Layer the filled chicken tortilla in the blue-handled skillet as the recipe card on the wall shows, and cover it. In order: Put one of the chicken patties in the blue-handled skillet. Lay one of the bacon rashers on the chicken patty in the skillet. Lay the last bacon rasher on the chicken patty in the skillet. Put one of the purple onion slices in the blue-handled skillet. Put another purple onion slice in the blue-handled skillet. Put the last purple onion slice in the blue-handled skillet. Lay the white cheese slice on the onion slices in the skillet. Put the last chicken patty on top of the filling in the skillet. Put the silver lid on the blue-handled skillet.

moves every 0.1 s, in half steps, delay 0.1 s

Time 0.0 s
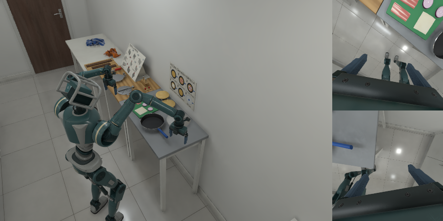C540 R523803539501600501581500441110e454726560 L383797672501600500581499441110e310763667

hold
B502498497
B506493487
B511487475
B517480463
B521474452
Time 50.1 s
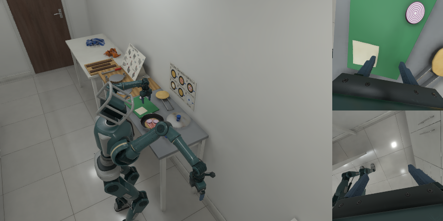C540 R547816446501600500539500408110e499739499 L453842701500600499576501566066e384791673

L460512594e511496503
L462512591
L468510581
L474510562
L485506540
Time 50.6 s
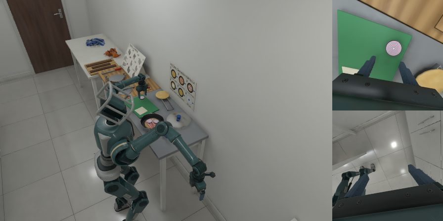C540 R547816446501600500539500408110e499739499 L443845725500600499575501566066e390791673

L492502520
hold
hold
hold
L501512502
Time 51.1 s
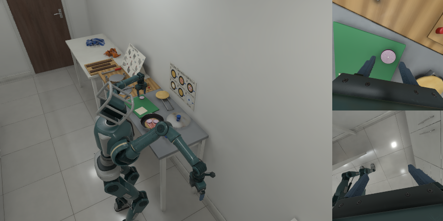C540 R547816446501600500539500408110e499739499 L442846729500600500575500566066e391791673

L501526502
L501532502
L501532502
L500528500
L502522499
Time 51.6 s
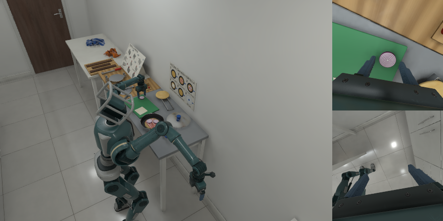C540 R547816446501600500539500408110e499739499 L442853730500600500575500566066e392793673

L502514499
hold
L500500500
L500500500500500500479
hold
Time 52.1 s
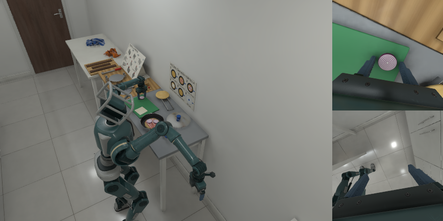C540 R547816446501600500539500408110e499739499 L442855729500600500575500566066e392794673

L500500500
hold
hold
hold
L500498500
L500488500
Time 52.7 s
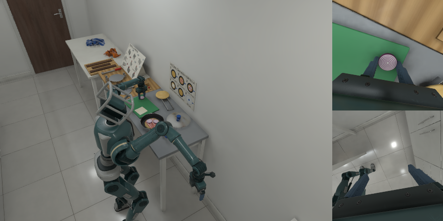C540 R547816446501600500539500408110e499739499 L442855729500600500575500566049e392794673

L500474500
L500462500
L500454500
L500460500
L500472500
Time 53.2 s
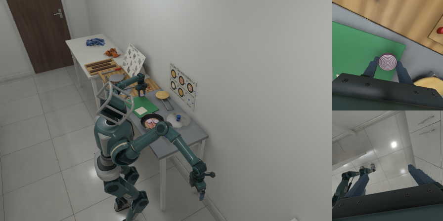C540 R547816446501600500539500408110e499739499 L442846729500600500575500566049e392791673

L500486500
hold
hold
L505498484500502500500
L511498462500506500500
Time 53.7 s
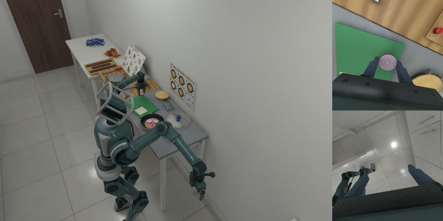C540 R547816446501600500539500408110e499739499 L442844728500600500576500565049e391791673

L519494438500510500500
L525492416497512499500
L528492403497514499500
L530492400499516498500
L533492396500516500500
